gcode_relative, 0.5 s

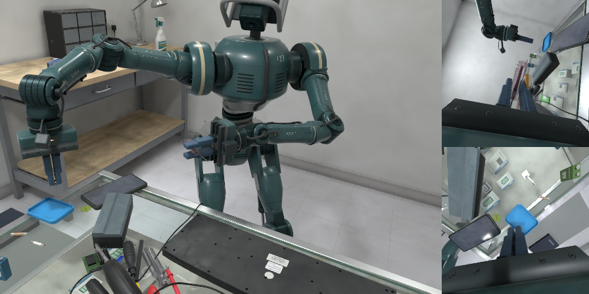R 432 -643 97, 1 -1 -100, 27 -96 1, 4. L 456 -334 151, 28 -96 0, 0 0 -100, 16. Camera 1189 -513 530, -85 30 -44, 31 95 6

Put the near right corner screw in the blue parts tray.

T1 G91 G1 X-5.1 Y-15.4 Z-26.8 A-0.2 B-0.6 C0.1 S6.1
T2 G91 G1 X0.0 Y0.0 Z0.0 A0.0 B0.0 C0.0 S0.1
